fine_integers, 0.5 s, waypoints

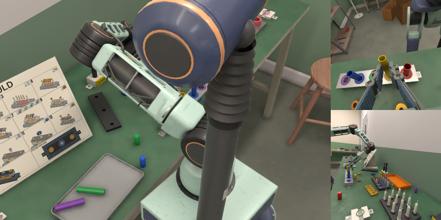R 357 -256 99, -69 -20 -69, -27 96 0, 17. Base. Camera -313 525 1051, 48 -52 -70, -73 -68 1
35706,-25595,9877,3197,-23163,1404,1731,0,0,0

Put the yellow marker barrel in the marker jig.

35561,-25610,9226,3205,-23117,1394,852,2,-6,-1
